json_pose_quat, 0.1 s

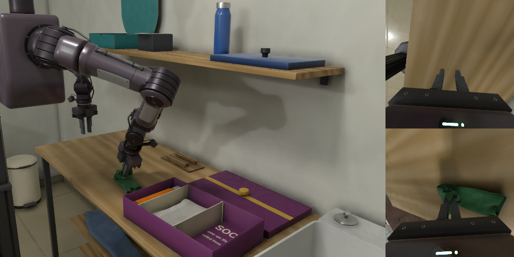R 358 -56 51, 3 50 -87, -5 -86 -50, 5. L 370 332 121, 0 0 -100, 97 24 0, 26. Base. Camera -269 -1209 607, 62 73 -28, 77 -64 2
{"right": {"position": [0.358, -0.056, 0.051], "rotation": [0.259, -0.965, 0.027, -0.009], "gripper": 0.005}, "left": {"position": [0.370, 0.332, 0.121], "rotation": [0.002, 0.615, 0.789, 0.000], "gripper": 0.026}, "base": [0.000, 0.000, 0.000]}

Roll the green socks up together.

{"right": {"position": [0.358, -0.056, 0.047], "rotation": [0.259, -0.965, 0.031, -0.009], "gripper": 0.000}, "left": {"position": [0.370, 0.333, 0.120]}, "base": [0.000, 0.000, 0.001]}
